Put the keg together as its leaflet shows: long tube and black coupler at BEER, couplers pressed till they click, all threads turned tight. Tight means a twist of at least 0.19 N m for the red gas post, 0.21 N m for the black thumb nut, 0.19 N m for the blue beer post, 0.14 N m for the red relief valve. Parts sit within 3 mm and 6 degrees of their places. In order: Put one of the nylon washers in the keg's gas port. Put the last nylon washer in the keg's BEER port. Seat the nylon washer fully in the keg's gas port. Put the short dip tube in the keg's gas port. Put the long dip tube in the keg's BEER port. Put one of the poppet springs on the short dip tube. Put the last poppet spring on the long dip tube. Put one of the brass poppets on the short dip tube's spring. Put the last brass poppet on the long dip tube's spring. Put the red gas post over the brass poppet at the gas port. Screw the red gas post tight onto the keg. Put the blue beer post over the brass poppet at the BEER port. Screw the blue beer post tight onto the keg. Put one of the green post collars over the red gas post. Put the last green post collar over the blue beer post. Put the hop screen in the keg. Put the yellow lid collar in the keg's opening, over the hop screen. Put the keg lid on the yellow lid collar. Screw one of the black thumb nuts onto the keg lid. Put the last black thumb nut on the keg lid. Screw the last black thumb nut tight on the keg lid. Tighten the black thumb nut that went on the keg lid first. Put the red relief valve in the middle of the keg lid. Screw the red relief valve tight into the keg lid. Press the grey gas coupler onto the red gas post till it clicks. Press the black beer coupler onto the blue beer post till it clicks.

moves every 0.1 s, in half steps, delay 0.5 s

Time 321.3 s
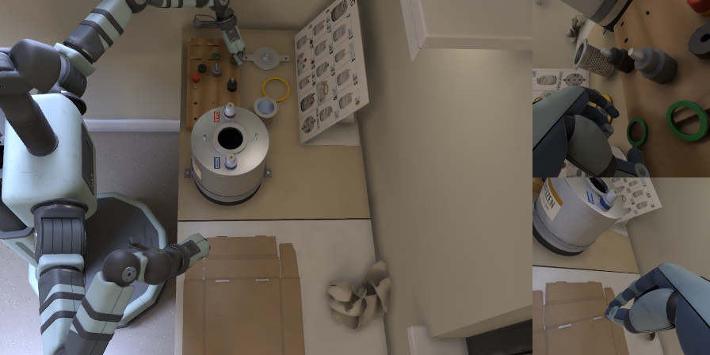C566 R482804333500600500574501567000t513537604i514546605m505537557r492535550e429775267 L505863517518598508457501591029t513489591i513433591m505463562r492466555e433785503

hold
L500506498
L500514498500498500500
L500518498
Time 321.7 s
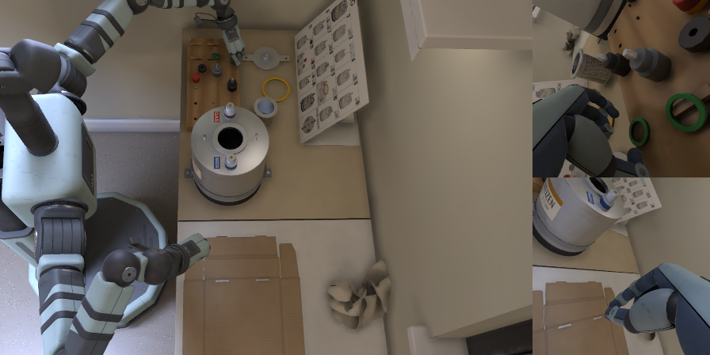C566 R482804333500600500574501567000t513537604i514546605m505537557r492535550e429775267 L505862517520598508463500593029t513489591i513433591m505463562r492466555e433785502

L500516498
L498512498
L498508498
hold
hold
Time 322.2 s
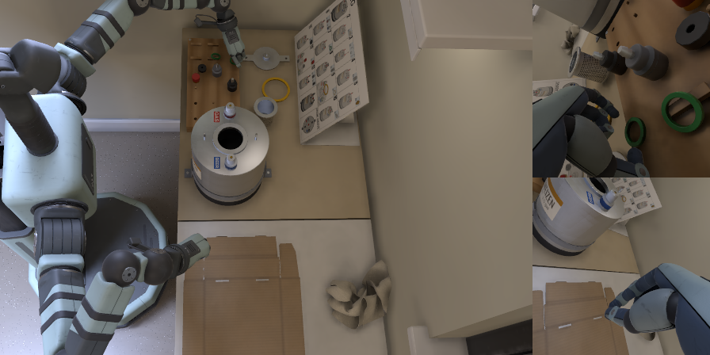C566 R482804333500600500574500567000t513537604i514546605m505537557r492535550e429775267 L505865517520598508462500592029t513489591i513433591m505463562r492466555e434787502

hold
Lt500496500i500503500
Lt501494500i501505500
L498502498500502500500
